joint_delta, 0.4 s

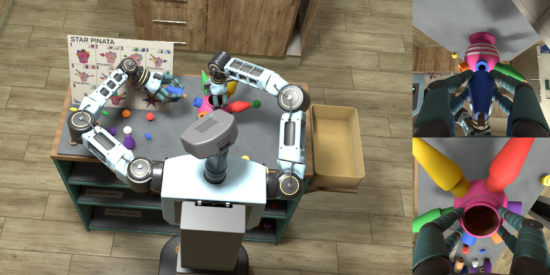R joints 121 7 -116 78 -55 78 40, 489 5 1031, 1 0 -100, -94 -33 -1, 53, tips 18 -35 130, 19 34 131, -19 34 131, -19 -35 131. L joints 92 59 -96 86 -27 70 6, 502 158 1040, -9 -88 -47, 100 -10 0, 25, tips 19 20 130, 19 -21 130, -19 -21 130, -19 21 131. Torso joints 677. Base. Camera -635 45 2566, 53 -1 -85, 5 -100 4

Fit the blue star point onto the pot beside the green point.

R497502497506499497501485t499514498i502479495m502479496r502523495 L500496495505503489499485t499491497i500517494m501518493r501481493 B500500500
